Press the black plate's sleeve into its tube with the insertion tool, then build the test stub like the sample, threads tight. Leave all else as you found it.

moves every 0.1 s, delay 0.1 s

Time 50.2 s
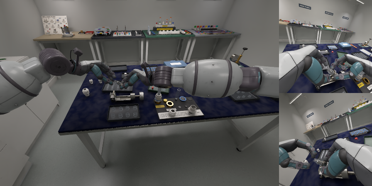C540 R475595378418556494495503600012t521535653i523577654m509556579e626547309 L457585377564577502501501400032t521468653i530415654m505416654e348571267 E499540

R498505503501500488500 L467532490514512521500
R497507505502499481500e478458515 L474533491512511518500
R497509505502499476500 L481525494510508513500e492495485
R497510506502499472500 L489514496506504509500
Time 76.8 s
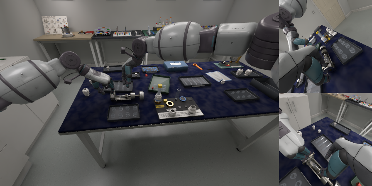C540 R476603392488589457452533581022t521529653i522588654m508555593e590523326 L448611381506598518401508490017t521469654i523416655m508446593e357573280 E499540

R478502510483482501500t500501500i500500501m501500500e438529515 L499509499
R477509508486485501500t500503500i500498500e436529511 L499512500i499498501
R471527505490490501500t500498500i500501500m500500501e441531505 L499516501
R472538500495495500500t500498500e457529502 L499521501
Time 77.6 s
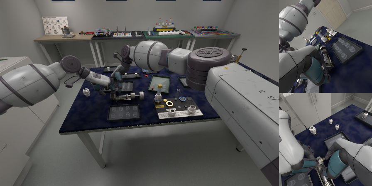C540 R460618391502574433432550554020t521530653i522587655m509554593e554547334 L448614382510597521401512490016t521469654i523419653m508446593e356575280 E499540

R501499496 L498527502i499493503
R500496499 L498527503i499492503
R500495501i500498500 L498527504
R500494501i501494499 Li498491503
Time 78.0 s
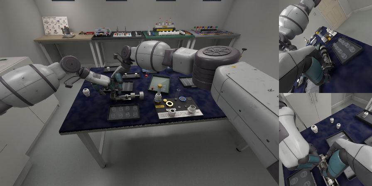C540 R461617388502574433433550554023t521530653i522592655m509554593e559545334 L448614382510597521401513490016t521469654i523419654m508446593e356575280 E499540

R499494501i501491499 L498527505i498490503
R498493502i502487498 L498527506i498489503
R498492502i502484498 Li498488503
R499494502i502485498
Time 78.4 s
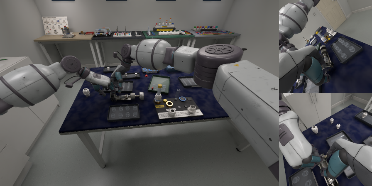C540 R462613388502574433433551555023t521530653i522592655m508554593e560544334 L449615382510597520401512491016t521469654i523419655m508446593e357575280 E499540

R500498500i502486498 Li498488502
R500498500i502485498 L498523505
R500497500i502485498e500494501 L498521503
R500496500i502486498 L499519502i497488501
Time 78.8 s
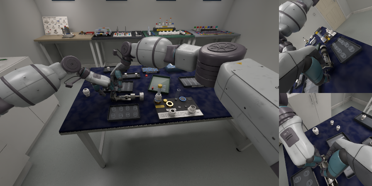C540 R462611388501575434433550555022t521530653i522589655m509554593e561543334 L448615382510598519401512491017t521469654i523417655m508446593e357575281 E499540

R501496501 L500516501
R501497501 L500514500
R500498500 L501513500
hold
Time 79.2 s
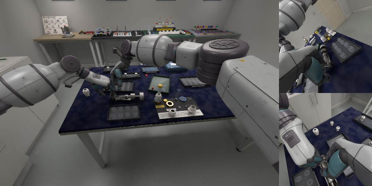C540 R462609387502575433433550555020t521530653i522586655m509554593e562540333 L448614381509598519401511490018t521469654i522415655m508446593e357575279 E499540

L501513501
hold
R500500503t500498500i501492497
R500497512t500494500i501496498
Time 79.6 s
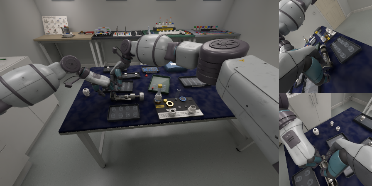C540 R462609387502575433433550555020t521530653i522585655m509554593e562540333 L448614381509598519401511490018t521469654i522415655m508446593e357575279 E499540

R506491519t500491500i500502499
R518482519t500491500i499512501
R529478514503503500500i498514501e524482498 L501510501i498492502
R533484505509510499500i498511501e553474493 L502502501
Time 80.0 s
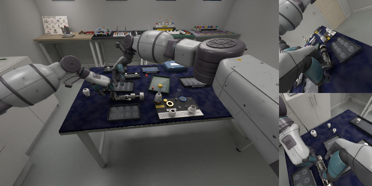C540 R467603394501575434433550555031t521521653i523589654m508554593e560540333 L448614381509598519401511490018t521469654i522414655m508446593e357575279 E499540

R531493496514516499500e567470488 L502494499500500501500i498493501
R526502490517519499500e565467483 L502484495502500496500i498495500
R520506486519520499500i500501500 L501478488503500490500i499497500
R516508483518520499500 L498489480504500483500i500502499
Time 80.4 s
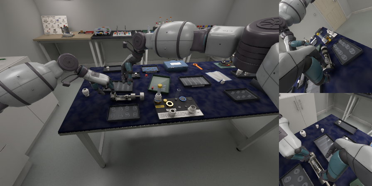C540 R478601392489587453450536579037t521519653i521597655m508554593e584527328 L448610379513597521402515491021t521469654i521408656m508446593e355574277 E499540

R515509485517519499500 L497502477506501479500i501506499
R514510487516518499500 L497509478506501479500i501507499
R514510487515517499500 L499509480505501481500
R512508489513514499500 L500507484504501484500e492516472
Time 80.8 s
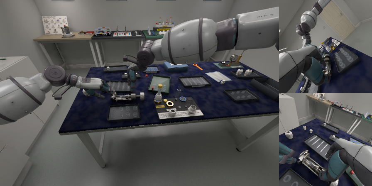C540 R485606387480596481475514596037t521518653i521598655m508554593e598512320 L449609370539588528410543494018t521469654i522414655m508446593e349581263 E499540

R509505493510510500500 L499506489503500488500e495512480
R505503497506507500500e503498498 L499504493502500493500
R502503499503504499500 L500503496501500497500
hold
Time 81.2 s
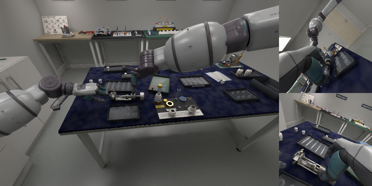C540 R488607385479598497489501599037t521518653i521598655m508554593e601508318 L450611365552580532417555497018t521469654i523415655m508446593e346586254 E499540

R500501500 L500501500500500499500
R501501500500500500500 L500500500
hold
R500500500
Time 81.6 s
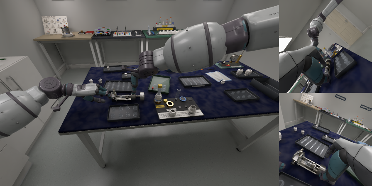C540 R488608385479598498490500599037t521518653i521598655m508554593e601507318 L450611365552579532417556497018t521469654i523415655m508446593e346587253 E499540

R500505499500501500500 L501502502500501500500
R502513497500503500500 L503506506500503500500
R503522497500504500500 L506510510500504500500
R502526498500503500500e498514505 L508512513500503500500
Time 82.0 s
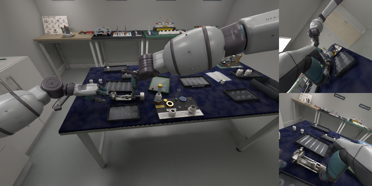C540 R489611384479598498492500600037t521518653i521598655m508554593e601509319 L451612367553579531417556499018t521469654i523415655m508446593e348588255 E499540

R501525498500502500500e497513505 L508512512500502500500
R500519499e497510504 L506509509
R500511500 L503505505
R500505500 L501503501500500501500
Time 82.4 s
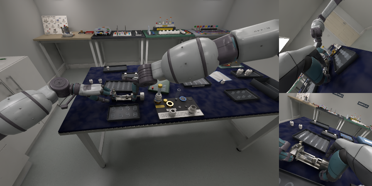C540 R489621384479598499495500600037t521518653i521598655m508554593e600515320 L454616371554579529418557501018t521469654i523415655m508446593e352592260 E499540

L500500500
hold
hold
hold
Rt500502500i500498500 L501502501
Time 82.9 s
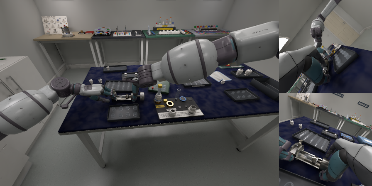C540 R489621384479598499495500600037t521518653i521598655m508554593e600516321 L454617371554579529417556501018t521469654i523415655m508446593e353592261 E499540

Rt500505500i500495500 L502504503
Rt500505500 L503504504
Rt500504500i501495500 L503504505
Rt500499500i501495500 L502503504
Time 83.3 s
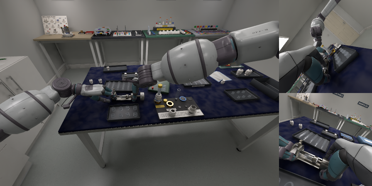C540 R489621384479598499495500600032t521522653i521594655m508554593e600516321 L454618373554579529417556501018t521469654i523415655m508446593e354593262 E499540

Ri500495500 L502502503
Ri500495500 L501501502
Ri500495500 L500501501
Ri500495500
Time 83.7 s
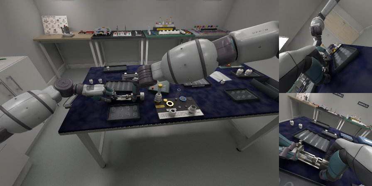C540 R489621384479598499495500600030t521521653i522588655m508554593e600516321 L455619374554579529417556501018t521469654i523415655m508446593e355594263 E499540

Ri500495500
Rt501508499i501494499m500500499 Lt500498500i500504500
Rt502520497i503482495m500500496 Lt500495500i501507500
Rt503531493i505472490 Lt500495500i501507500
R500500499t502533492i505469489m500500496 Lt500495500i501507500
